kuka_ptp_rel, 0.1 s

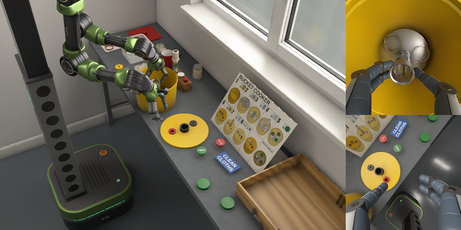R joints 62 -18 121 44 -93 75, 312 -469 1042, 25 -27 -93, -75 -66 -1, 66, tips 0 -42 146, 12 41 147, -12 41 147. L joints -49 13 73 -26 -58 -135, 444 -138 937, -4 1 -100, 98 -21 -5, 38, tips 0 27 144, 12 -28 146, -12 -30 146. Torso joints 837. Base. Camera -222 -1565 2152, 35 65 -68, 88 -48 -1

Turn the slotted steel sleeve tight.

R: GRIP(65.9)
L: PTP_REL {A1 0.84, A2 -0.29, A3 0.37, A4 5.09, A5 1.47, A6 -8.39}
L: GRIP(23.5)
